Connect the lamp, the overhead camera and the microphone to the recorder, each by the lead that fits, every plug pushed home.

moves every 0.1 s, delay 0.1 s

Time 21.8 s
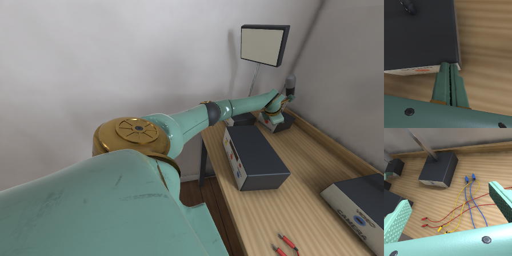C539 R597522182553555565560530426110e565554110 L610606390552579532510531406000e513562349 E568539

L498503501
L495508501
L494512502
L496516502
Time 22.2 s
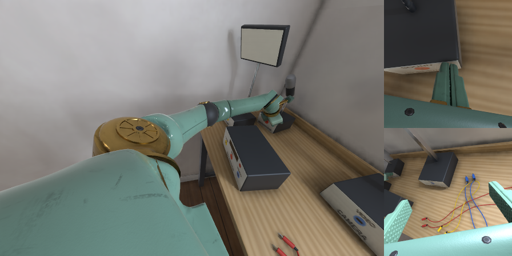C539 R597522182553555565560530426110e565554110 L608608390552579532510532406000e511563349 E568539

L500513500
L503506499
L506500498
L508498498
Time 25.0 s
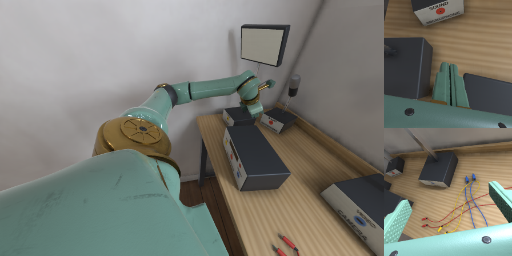C539 R597522182553555565560530426110e565554110 L572584377552580530509529405000e474552362 E568539

L459484479500500501500
L462485481501499501500
L468488485501499500500
L476492489501500500500
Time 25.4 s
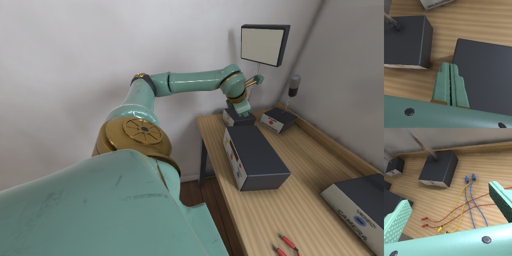C539 R597522182553555565560530426110e565554110 L556577369552579531510531405000e457543361 E568539

L487496494500500501500
L496498498
hold
hold
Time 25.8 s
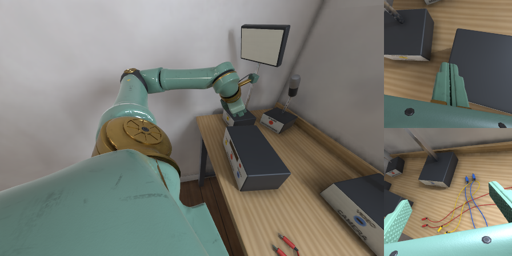C539 R597522182553555565560530426110e565554110 L551575367552580532510531406000e451538359 E568539

hold
hold
L499500500
L499499500
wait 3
B502500500
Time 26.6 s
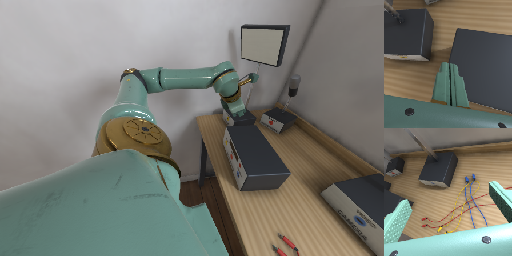C539 R597522182553555565560530426110e565554110 L551575367551580532510531406000e451538359 E568539

B507498500
B514497500
B520496501
B521496501
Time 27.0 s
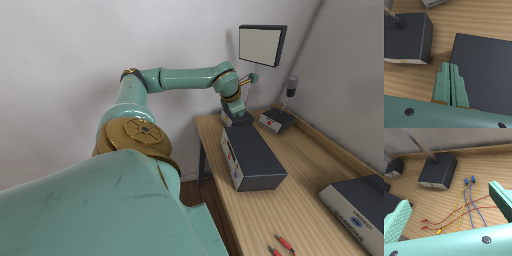C539 R597522182553555565560530426110e564554110 L551575367552580532510531406000e450538359 E568539

B519497500
B513497500
B506498500
hold
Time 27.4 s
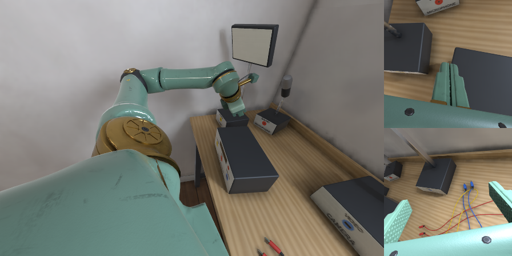C539 R597522182552555565560530426110e564554110 L551575367551580532510531406000e450538359 E568539

hold
hold
hold
hold
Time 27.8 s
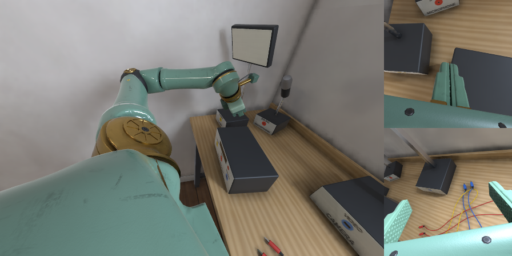C539 R597522182553555565560530426110e565554110 L551575367551580532510531406000e451538359 E568539

hold
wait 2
E498500
E485502
E459505
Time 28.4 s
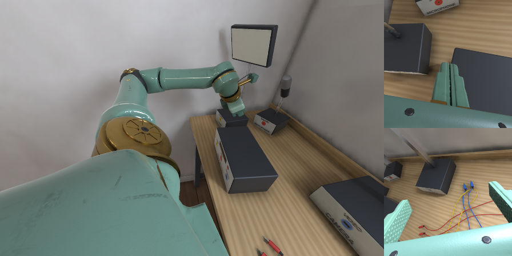C539 R598522183552555565560530426110e565554110 L550575367551580532511531406000e450538359 E567539

E427509
E396513
E372516
E356517
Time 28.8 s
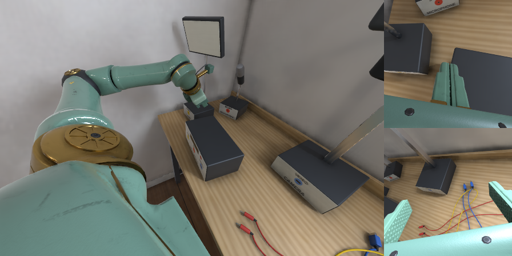C541 R607521218529555578581530449110e600553139 L503574377538580547540531414000e411537337 E549542

E351518
E357517
E374515
E399512
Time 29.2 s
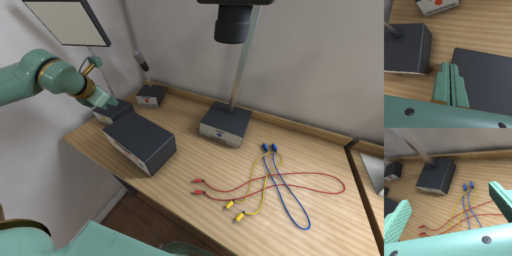C546 R593520286476555580595530507110e634551218 L414573352503580560584531455000e364536265 E512546

E432508
hold
hold
hold
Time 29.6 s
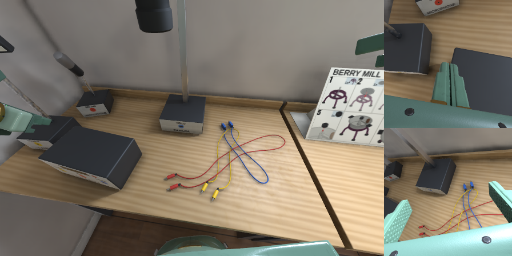C548 R573519311454555570589530535110e631551258 L383572323485580559593531481000e359535225 E495548

hold
hold
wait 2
R496508507498500500500
R491518515495499500460
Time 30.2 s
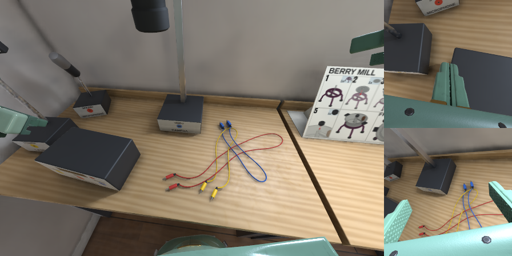C548 R572519313454555569589530535110e631551260 L382572322485580558593531482000e360535224 E495548

R487527522493499499460
R485534526491499499460
R485537527490498499474e493507513
R485538528490498498500e491508517
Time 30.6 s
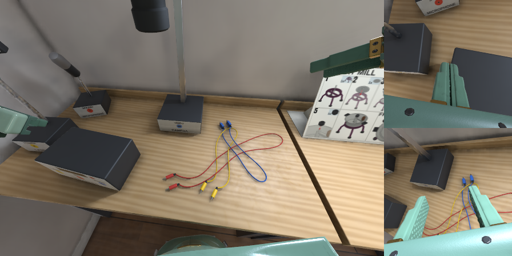C548 R566533323453564561588533533045e630552262 L382572322485580558593531482000e360535224 E495548

R485540528490498496500e490506519
R486540526490498495500e489506520
R487540526490498495500e486507522
R488540526490497494500e484506523
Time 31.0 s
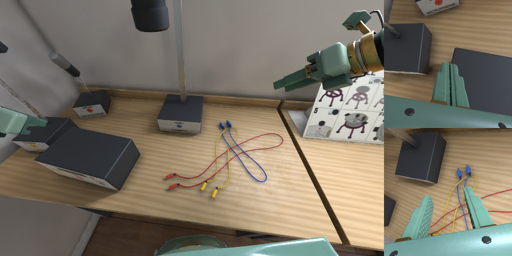C548 R559550334455576548589533531044e626555270 L382572322485580558593531482000e360535224 E495548

R488540525490497492500e482505525
R488541525490498491500
R489541525490498490500
R490541524490497489500
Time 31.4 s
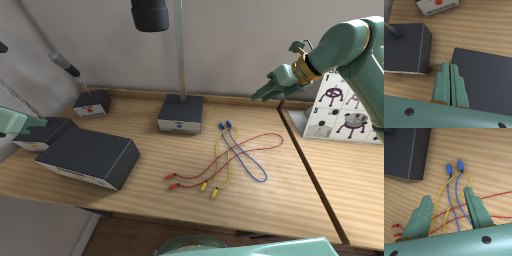C548 R554568346463587533591527530044e618558281 L382572322485580558593531482000e360535224 E495548

R490541524490497488500
R490542524490498487500
R491542523490499486500
R492541521490499486500e468492525
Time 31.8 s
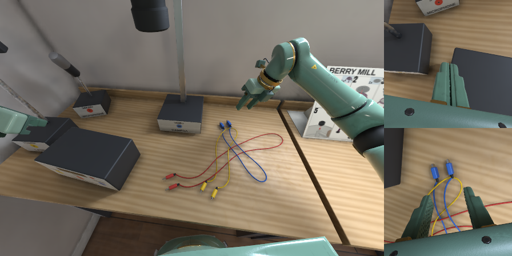C548 R549587356480596517594515530044e607557292 L382572322485580558593531482000e360535224 E495548

R493538518491498488500e469490522
R494535515492499490500e470493519
R496528510494499492500e476496513
R499520505496499494500e484497508
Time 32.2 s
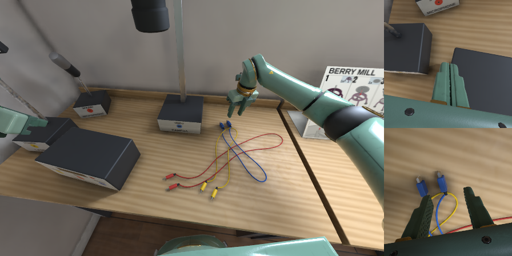C548 R547604363496600502595503531044e593554303 L382572322485580558593531482000e360535224 E495548

R500510502e493497504
Re499499501
hold
hold
R496505502500500500488
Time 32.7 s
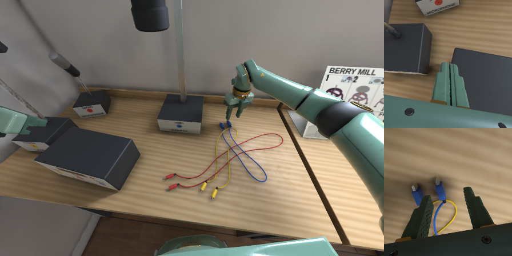C548 R546607364500600500595500532044e589553305 L382572322485580558593531482000e360535224 E495548

R491510505500499500500
R489512506
R491512505501498500500
R495514503
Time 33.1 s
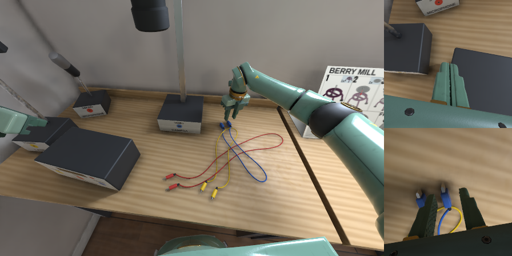C548 R543611366500600500594500533032e585555306 L382572322485580558593531482000e360535224 E495548

R498515501
R500511499
R500506499
hold
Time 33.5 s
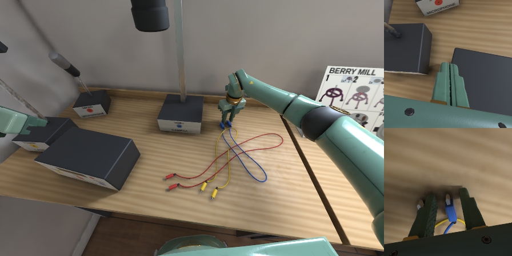C548 R542617367500600500594500534032e582558306 L382572322485580558593531482000e360535224 E495548

R500501500
R500500500500500500468
hold
hold
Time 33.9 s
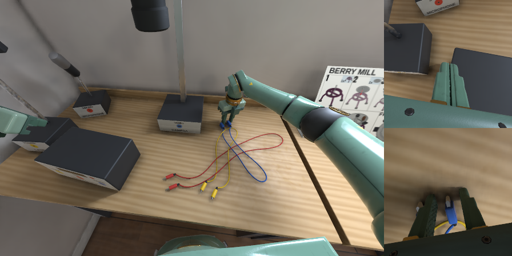C548 R542618367500600500594500534032e582558306 L382572322485580558593531482000e360535224 E495548

hold
hold
hold
R499488499499501502500 L504499501500500497500
R496476498499503505500 L509499503501499493500
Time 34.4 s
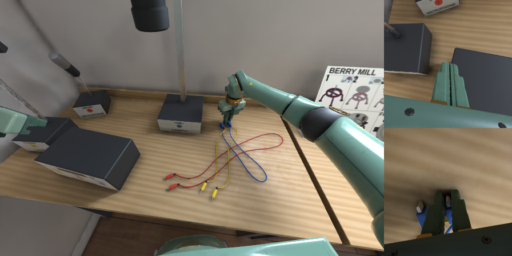C548 R542617367500600500594500534011e582558306 L382572322485580558593531482000e360535224 E495548

R488468496499505508500 L519499508501498489500
R478468493498506512500 L529500513500498486500
R468481490497506513500 L535501517500499486500
R464496488497506513500 L538501518501499487500
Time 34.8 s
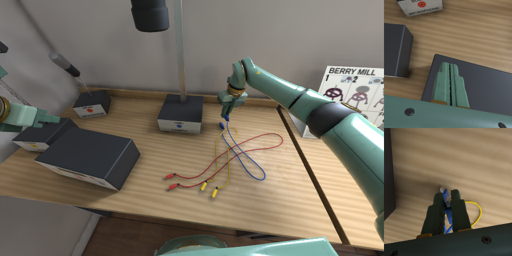C548 R535605365485599499595514527011e585555306 L392572326498581559598514485000e360538229 E495548

R468506489497506510500 L536501518501498489500
R476508492498504507500 L532501517501498490500
R487505495499502504500 L525501513501499492500
L517501509501500494500
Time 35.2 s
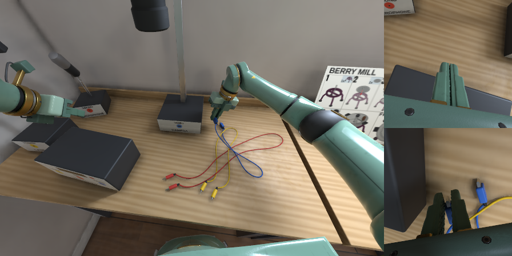C548 R522607361473596496594528519011e582560305 L407573334510580559599498487000e362546241 E495548

L509500505
L503500501
R500500500
hold
hold
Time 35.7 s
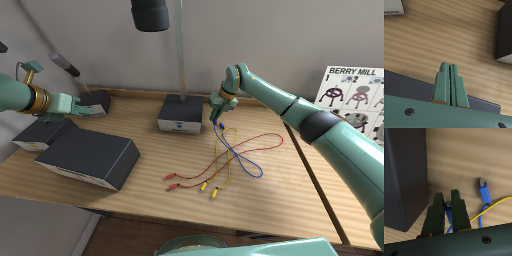C548 R522607360472596496594528518011e582561305 L410573336513579560599494487000e363548245 E495548

B498497500
B493491500
B488485500
B484480500
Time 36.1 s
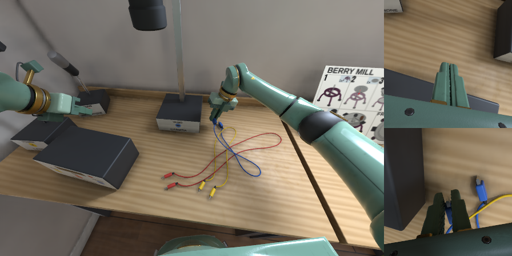C548 R522607360472596496594528518011e582561305 L410574336513579560599494487000e363548245 E495548

B479475500
B475470501
B472466501
B469462500
